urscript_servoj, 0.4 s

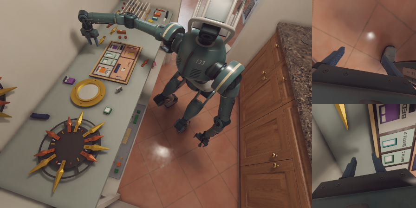R joints 83 78 -72 45 -99 96 -66, 377 -707 901, 1 -1 -100, -54 84 -1, 46. L joints 10 28 -109 31 -142 2 -111, 96 375 295, -1 1 -100, 0 -100 -1, 110. Torso joints 307. Base. Camera 688 286 1664, -36 -32 -88, -73 68 5
servoj([1.4478, 1.3528, -1.2630, 0.7905, -1.7237, 1.6764, -1.1467]) # right
rq_move(149) # right
servoj([0.1667, 0.4918, -1.8965, 0.5327, -2.4810, 0.0301, -1.9441]) # left
rq_move(0) # left
set_torso([0.307])
set_base([0.000, 0.000, 0.0000])

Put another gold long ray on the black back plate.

servoj([1.4474, 1.3523, -1.2629, 0.7884, -1.7230, 1.6757, -1.1481]) # right
servoj([0.1657, 0.4923, -1.8928, 0.5337, -2.4829, 0.0316, -1.9453]) # left
set_base([-0.084, -0.059, -0.0322])
